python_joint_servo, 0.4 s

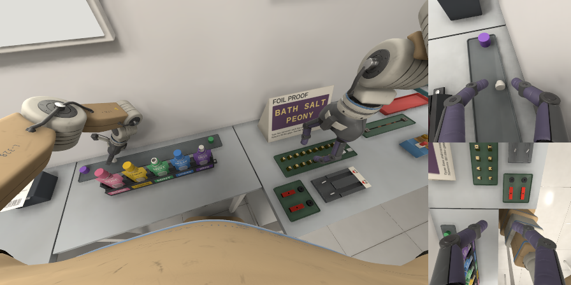R joints 122 44 -103 129 -83 23 -22, 308 -278 300, 0 0 -100, -96 -26 0, 41, tips 0 -29 146, 0 28 147. L joints 77 17 -130 46 -77 -10 -45, 420 488 57, -8 64 -76, 99 11 -1, 38, tips 0 28 146, 0 -27 147. Torso joints 587. Base. Head 0 55. Camera 90 -1 645, 57 0 -82, 0 -100 0
right.servo_j([2.126, 0.776, -1.803, 2.257, -1.452, 0.396, -0.381])
right.gripper.move(0.041)
right.move_thumb(0.000, -0.029, 0.146)
right.move_index(0.000, 0.028, 0.147)
left.servo_j([1.338, 0.300, -2.263, 0.803, -1.336, -0.181, -0.786])
left.gripper.move(0.038)
left.move_thumb(0.000, 0.028, 0.146)
left.move_index(0.000, -0.027, 0.147)
torso.move(0.587)
base.move(0.000, 0.000, 0.000)
head.move(0.001, 0.959)

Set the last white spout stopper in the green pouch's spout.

right.servo_j([2.125, 0.776, -1.804, 2.255, -1.452, 0.396, -0.383])
right.move_index(0.000, 0.029, 0.147)
left.servo_j([1.293, 0.270, -2.276, 0.713, -1.298, -0.160, -0.808])
left.gripper.move(0.019)
left.move_thumb(0.000, 0.022, 0.145)
left.move_index(0.000, -0.017, 0.144)
head.move(0.002, 0.959)
